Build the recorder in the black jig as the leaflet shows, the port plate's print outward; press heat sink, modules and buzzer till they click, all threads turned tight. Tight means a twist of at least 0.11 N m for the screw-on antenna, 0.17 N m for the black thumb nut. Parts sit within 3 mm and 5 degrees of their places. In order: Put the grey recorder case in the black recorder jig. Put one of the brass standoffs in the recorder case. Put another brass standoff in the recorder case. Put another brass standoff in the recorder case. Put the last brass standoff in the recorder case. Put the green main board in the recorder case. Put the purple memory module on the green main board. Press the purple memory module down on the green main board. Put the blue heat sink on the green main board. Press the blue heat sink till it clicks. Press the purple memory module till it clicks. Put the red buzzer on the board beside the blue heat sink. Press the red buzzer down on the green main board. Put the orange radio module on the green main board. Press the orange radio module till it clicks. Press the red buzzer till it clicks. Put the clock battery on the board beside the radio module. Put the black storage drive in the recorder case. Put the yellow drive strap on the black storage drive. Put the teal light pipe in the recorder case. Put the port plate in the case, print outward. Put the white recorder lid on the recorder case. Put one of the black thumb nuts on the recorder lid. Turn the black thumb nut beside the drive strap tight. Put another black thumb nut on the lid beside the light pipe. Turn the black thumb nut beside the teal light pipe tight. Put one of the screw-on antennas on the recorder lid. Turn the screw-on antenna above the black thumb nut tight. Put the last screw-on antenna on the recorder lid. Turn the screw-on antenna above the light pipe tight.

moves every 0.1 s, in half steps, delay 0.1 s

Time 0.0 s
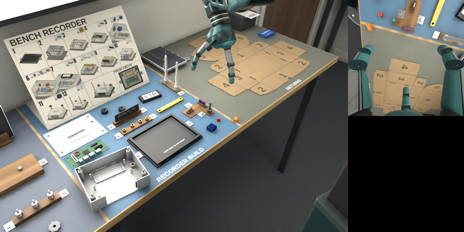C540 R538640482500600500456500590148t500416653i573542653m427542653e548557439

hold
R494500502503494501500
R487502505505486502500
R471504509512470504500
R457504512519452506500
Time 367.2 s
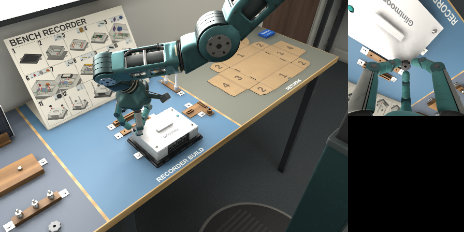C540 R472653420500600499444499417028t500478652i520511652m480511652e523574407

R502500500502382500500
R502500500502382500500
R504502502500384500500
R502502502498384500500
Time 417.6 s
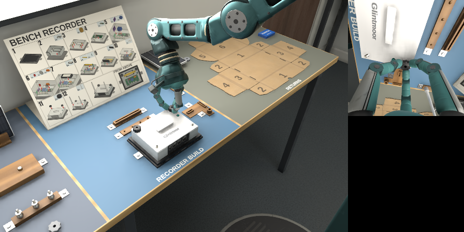C540 R499653444501600501466500594017t500482653i514508652m487508652e543571425

R500502496500618502500i485489492m514490492
R500500496500618502500i485489492m514490492
R500500496502620502500i485489491m514490492
R498500496502620502500i485489491m514490492
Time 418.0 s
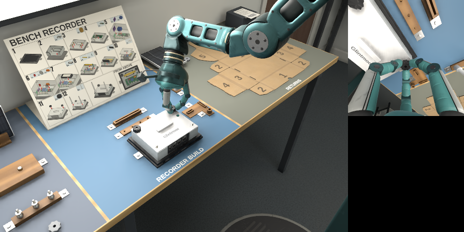C540 R499653444502600500545500589017t500482653i515508653m487508652e556581419

R498500496502618502500i485489491m513490492
R498500496504616502500i485489491m513490492
R498498498504614502500i485489491m513490492
R498498498504606504500i485489491m513490492
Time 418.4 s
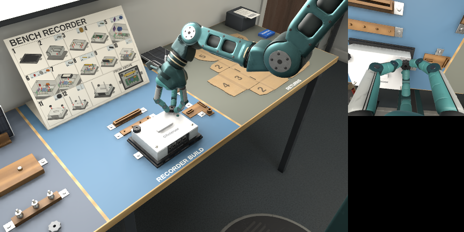C540 R499653444502600499596498527017t500482653i515508653m487508652e567587409

R498498498504574504500i485489491m513490492
R498498500504534504500i485489491m513490492
R498498500502510502500i485488491m513490492
Ri485488491m513490492
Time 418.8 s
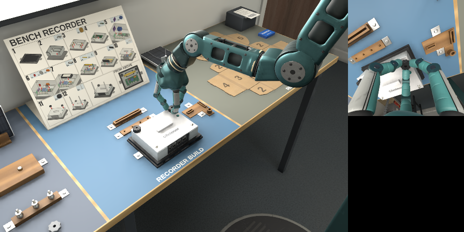C540 R499653443500600499597499475017t500482653i515508653m487507652e571589404

Ri485488491m513490492
Rt500512495i487489492m512491493
Rt500506498i494495497m505496497
Rt500499500i500500501m499500500
Ri501500500
Rt500499500i501501500m499501500
Rt500498500i501501499m498501500
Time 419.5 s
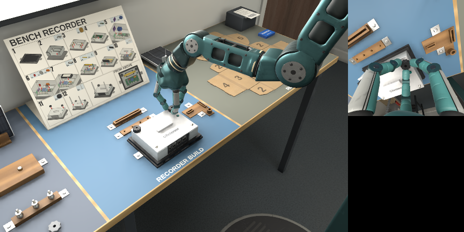C540 R499653443500600499596500473020t500480653i516509654m486508653e571589404

Rt500496499i503502499m497502499
Ri504502499m495503500
Rt500499499
Rt500501500i501501500
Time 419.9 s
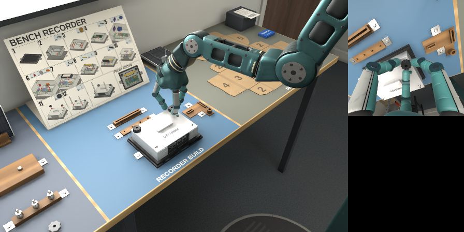C540 R499653443500600500596500474027t500476652i519511653m483510652e571589404

R500498502502498500500
R500500500500472500500
R500500500500432498500
R500500502500404498500
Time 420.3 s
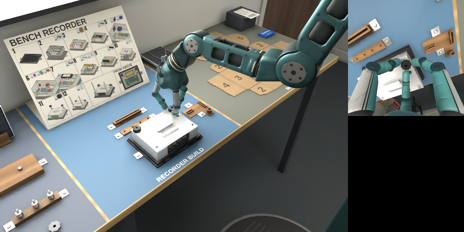C540 R499653443500600500598500480029t500477652i520512653m480511653e571589404

R500498502500390500500
R500500502498384500500
R498500502498382500500
R498500502498382500500
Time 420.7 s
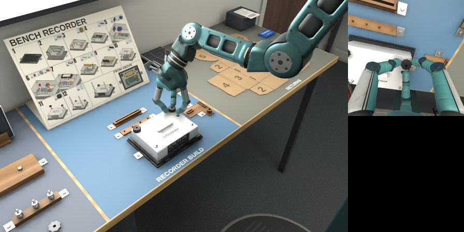C540 R499653443501600501586499551029t500477652i520512653m480511653e565586411

R498498500498384500500
R498498500498382500500
R500500500500382500500
R500500500500384500500
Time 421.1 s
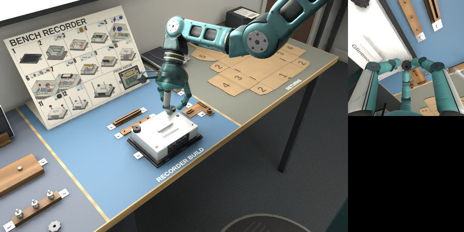C540 R499653443500600500521500598029t500477652i520512653m480511653e553578421

R500498498500384498500
R498498500500382498500
R498498498498382498500
R500498498498382500500
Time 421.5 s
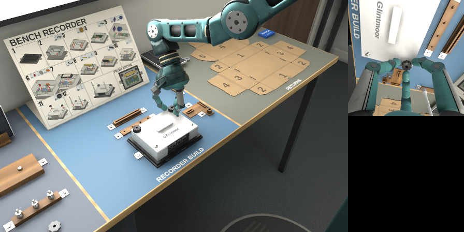C540 R499653444500600501442499582029t500477652i520512653m480511653e539568425

R500500498500382500500
R502500498500384500500
R500500500500384500500
R502500500500382500500
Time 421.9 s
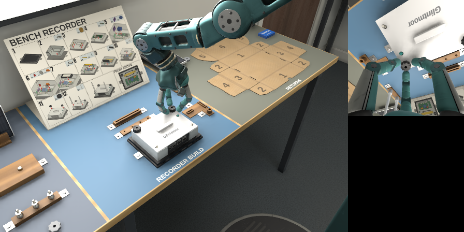C540 R499653443500600500401500512029t500477652i520512653m480511653e535568419

R500500500502382500500
R502500498502382500500
R502500498502382500500
R502500498500384498500
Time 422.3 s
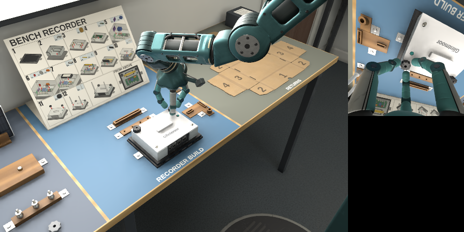C540 R498653443500600500424499435029t500477652i520512653m480511653e545578409

R502500500500384500500
R502502500500382500500
R502502500500382500500
R500500500500386500500
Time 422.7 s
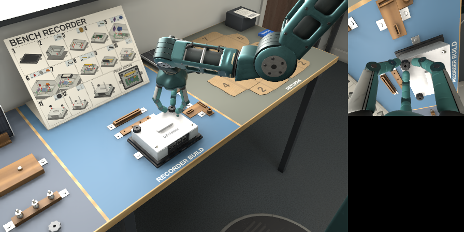C540 R499653443500600499496499400029t500477652i520512653m480511653e559586404

R502500502500392502500
R500500502500406502500
R500500502500442502500
hold
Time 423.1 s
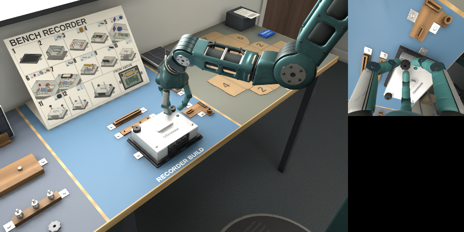C540 R499653443500600500566500425029t500477652i520512653m480511653e570589402

R500500500500496500500
R500500500
hold
Rt500503500i497498500m504498500
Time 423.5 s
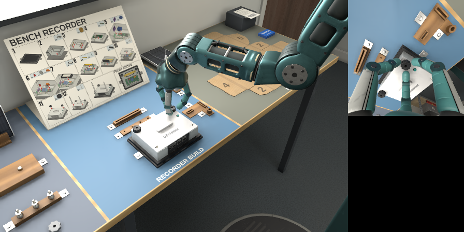C540 R499653443500600500573500432029t500477652i520512653m480511653e570589402

Rt500505500i495497500m505497500
Rt500505500i495497500m505497500
Rt500500499i495497500m505497500
Rt500499500i499499500m505497500
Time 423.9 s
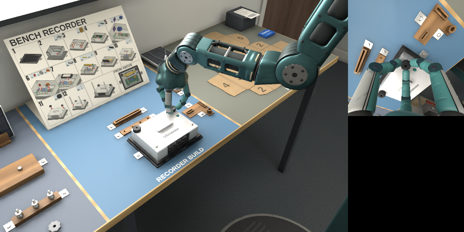C540 R499653443500600500573500432021t500480653i517510653m485509653e570589402

Rt500505498i495497497m504498497
Rt500510496i490494494m509495494
Rt500511496i488493494m510494494
R500500500500510500500
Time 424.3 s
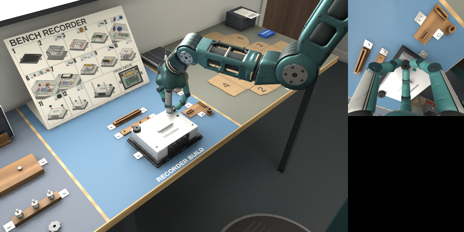C540 R499653443500600500573500432019t500481652i515509652m486508652e570589402

R500500498500544500500
R502500498500580500500m510494494
R500500498500602500500t500510496i489493494m511493494
R500500500500612500500t500511495i488492493m512492493
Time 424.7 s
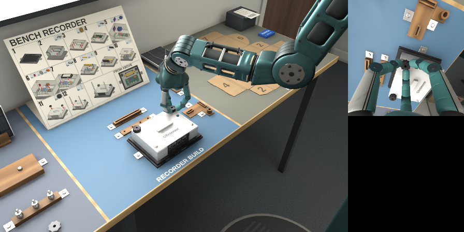C540 R499653443500600500543500410018t500481653i515509652m486508652e568588402

R500500500500618498500t500513494i486491492m514491492
R500500500500620498500m515491491
R500500500500618498500i486491492
R500500498500618500500i486491492
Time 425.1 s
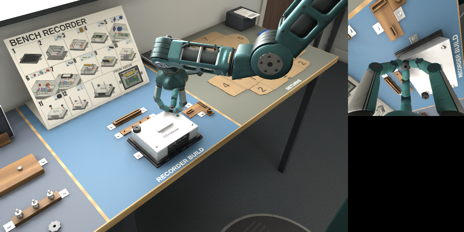C540 R499653443500600500463500407018t500482652i515508652m486508652e555584405

R502500498500618500500
R502500500500618498500
R502500500500618498500
R502500498500618498500
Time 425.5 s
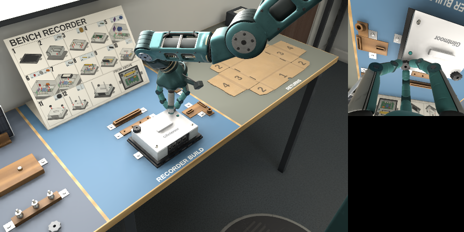C540 R498653444500600500407500464018t500482652i515508652m486508652e542575412

R502500498500616500500
R502500498498616500500
R502500498498618500500
R502502498500618500500
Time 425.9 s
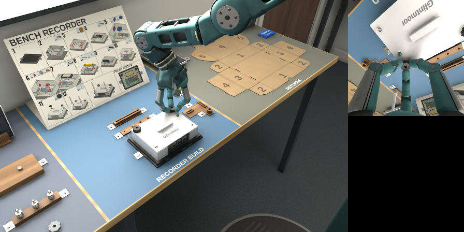C540 R498653444500600500410500544017t500482652i515508652m485508652e534566422

R502502498500616500500
R502502498500618502500
R502502498500618502500
R502502498500618502500
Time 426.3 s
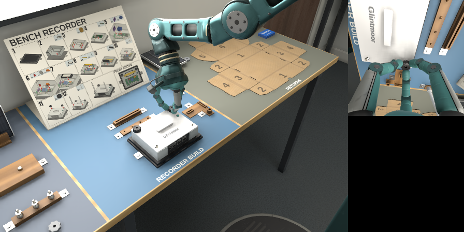C540 R498653444501600500472500596017t500483652i515508652m486508652e542570425

R502502498500618502500i486491492m515490491
R502502498502618502500m515490491
R502502496502618502500m515490491
R502502496502618502500m515490491
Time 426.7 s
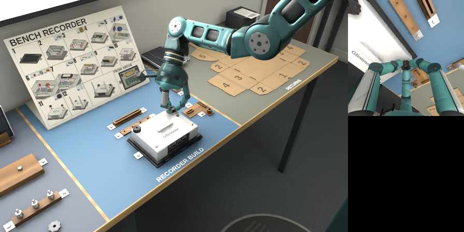C540 R499653444501600500551500586017t500482652i515509652m486508652e556580419

R502502496502618502500
R502502498502618500500
R502502498502614502500
R502502496504608502500i485491492m514490492
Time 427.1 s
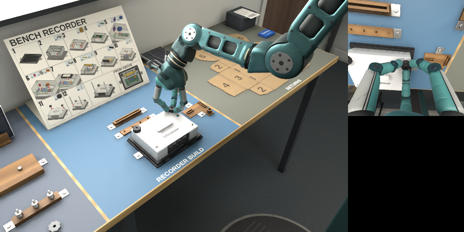C540 R499653444501600499598499520017t500482652i515509652m486508652e567587410

R500500498504582502500m514490492
R500500498502544502500t500512495m514490492
hold
Rm514490492
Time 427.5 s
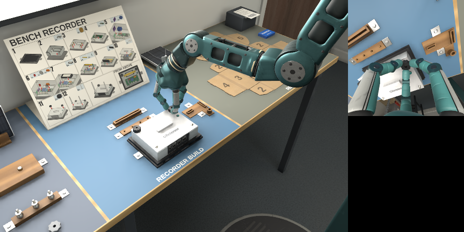C540 R499653444500600499596500473018t500482652i515509652m486508652e571589404

Rm514490492
Rt500506497i492495496m507495496
Rt500500499i499500500m501500500
Rt500499500i501500500m499500500
Rt500499500i501501500m499501500
Rt500498500i501501500m498501500
Rt500498500i502501500m497502500
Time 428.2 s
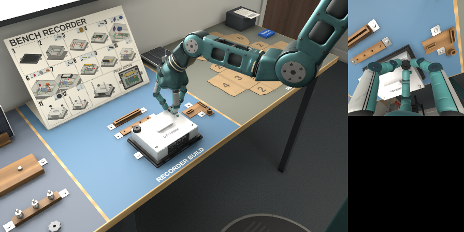C540 R499653443500600499596500473022t500480652i517510653m485509652e571589404

Rt500497500i502501499
Rt500499500
Rm498501500
Rm498501500
R500500500500478500500
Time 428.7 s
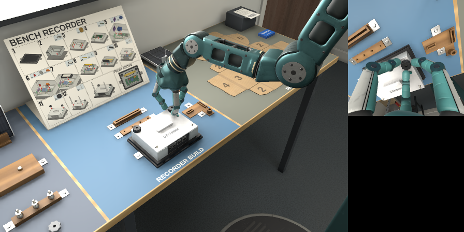C540 R499653443500600500596500474027t500477652i519511652m482510652e571589404

R500500500500440498500
R500500502500410500500
R500498502500392500500
R500500502500384500500
